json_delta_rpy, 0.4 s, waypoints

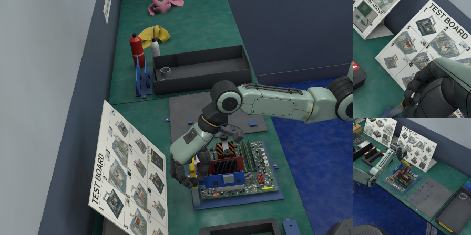R 692 232 110, 0 0 -100, 89 45 0, 16, tips 19 36 148, 31 71 150, 8 71 149, -14 49 77. Base. Camera 490 1069 991, 20 -77 -61, -98 -16 -12

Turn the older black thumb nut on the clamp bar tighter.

{"arm": {"position": {"x": -0.3, "y": 0.2, "z": 0.7}, "rotation": {"roll": 0.0, "pitch": -0.3, "yaw": -28.6}, "grip": 0.01, "thumb": {"thumb_x": 3.7, "thumb_y": 25.8, "thumb_z": -8.4}, "index": {"index_x": -2.3, "index_y": -12.7, "index_z": -4.3}, "middle": {"middle_x": -0.1, "middle_y": -11.0, "middle_z": -5.0}, "ring": {"ring_x": 0.0, "ring_y": 1.0, "ring_z": -4.9}}, "base": {"forward": -0.1, "left": 0.0, "turn_left": 0.0}}
